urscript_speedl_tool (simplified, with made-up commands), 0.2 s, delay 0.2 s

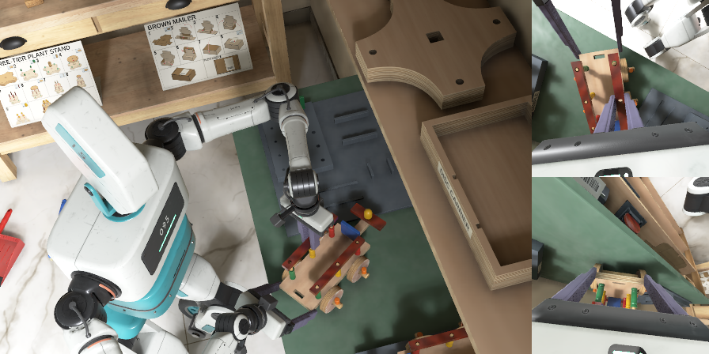R -115 1526 688, 49 70 53, -74 0 67, 110. L -63 1441 810, 0 100 0, -74 0 68, 19. Base. Camera 1587, -10 81 57, 99 12 0

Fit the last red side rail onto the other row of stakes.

right: speedl(in_tool([0.000, 0.000, 0.000, 0.00, 0.00, 0.00]), a=5)
right: rq_move(56)
left: speedl(in_tool([0.003, -0.001, 0.010, 0.00, 0.00, 0.00]), a=5)
left: rq_move(236)
set_base([0.000, 0.000, 0.00])
